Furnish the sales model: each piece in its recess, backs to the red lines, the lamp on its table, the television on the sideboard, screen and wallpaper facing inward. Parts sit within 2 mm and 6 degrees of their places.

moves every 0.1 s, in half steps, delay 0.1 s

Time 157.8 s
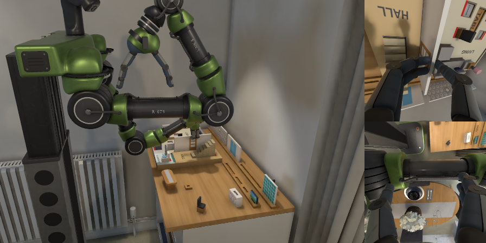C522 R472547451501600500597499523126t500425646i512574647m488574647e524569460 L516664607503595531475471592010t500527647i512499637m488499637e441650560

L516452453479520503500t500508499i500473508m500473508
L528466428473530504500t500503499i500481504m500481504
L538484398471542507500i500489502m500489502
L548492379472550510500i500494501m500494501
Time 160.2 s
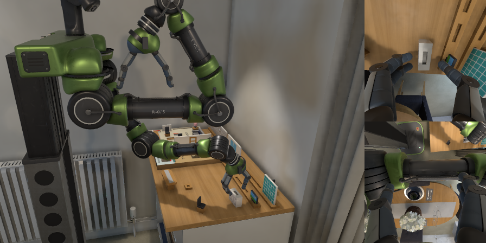C522 R472547451501600500597499523126t500425646i512574647m488574647e524569460 L558676501511599503595489530052t500535645i512466646m488466647e458638529

hold
hold
hold
L498498503
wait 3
L499510502501500498500t500496500i500504500m500504500
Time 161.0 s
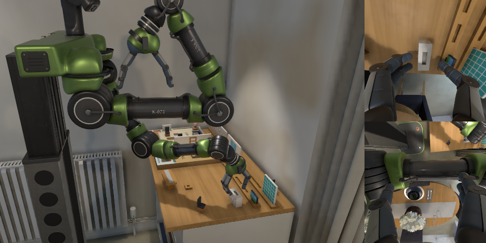C522 R472547450501600500597500523126t500425646i512574647m488574647e524569460 L558676501511599503595489531052t500535645i512466646m488466647e458638530

L499522502t500495500i500505500m500505500
L499536502m500505500
L499540502501500498500t500495500i500505500m500505500
L498538503t500495500i500505500m500505500
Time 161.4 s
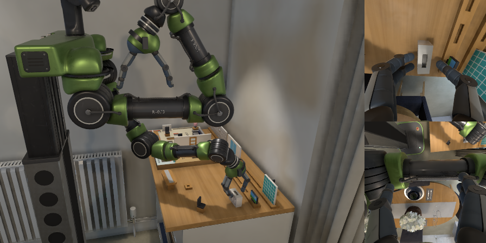C522 R472547450501600500597499523126t500425646i512574647m488574647e524569460 L559681501511599504594488531042t500530645i512471647m488471647e457638530

L496530502t500495500i500505500m500505500
L496520502t500495500i500505500m500505500
L497512501t500495500i500505500m500505500
Lt500495500i500505500m500505500
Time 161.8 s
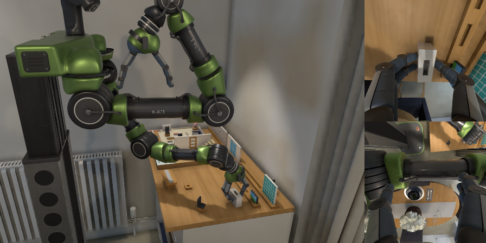C522 R472547450501600500597499523126t500425646i512574647m488574647e524569460 L559686501512599504594487531030t500524645i512477646m488477647e457639530

Lt500495500i500505500m500505500
Lt500501500i500505500m500505500
Lt500497499i500502499m500502499
Lt500492497i500505498m500505498
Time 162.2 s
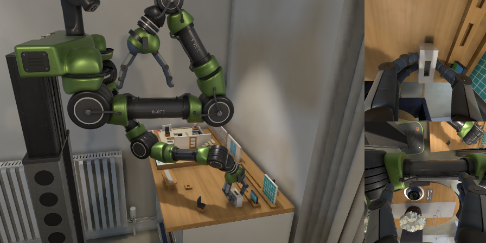C522 R472547450501600500597499523126t500425646i512574647m488574647e524569460 L559686501512599504594487531026t500523646i512480647m488480647e457639530

Lt500485495i500507497m500508497
L499488502i500508497
L496474502i500509497m500510497
L491448511500498500500t500489496i500510497
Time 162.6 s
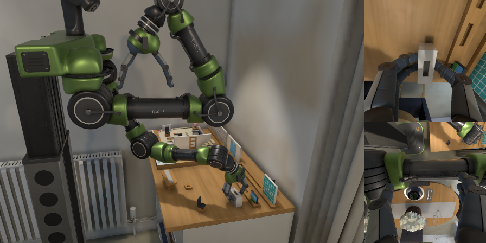C522 R472547450500600500597500523126t500425646i512574647m488574647e524569460 L559685501512599504594487531023t500520645i512480646m488480647e457638530

L481428521500494500500
L467412543500488500500
L451404564500484500500
L435400589500478500500
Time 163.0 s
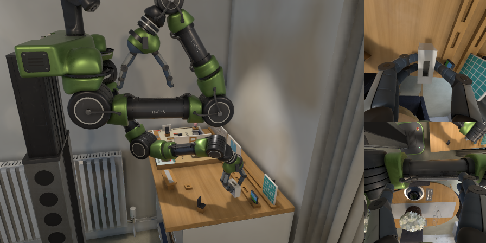C522 R472547450500600500597500523126t500425646i512574647m488574647e524569460 L555671507512599505593487536023t500520644i512480646m488480647e455640532

L421400606500472500500
L413406618500468500500
L410416623501468503500
L411440626501468503500
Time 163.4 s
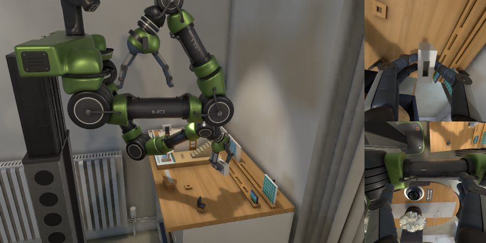C522 R472547451500600500597500523126t500425646i512574647m488574647e524569460 L539654528511599506584487553023t500520644i512480646m488480647e449645538

L412462627501468503500
L412484627502468501500
L414492628502468501500
L414498628502468501500
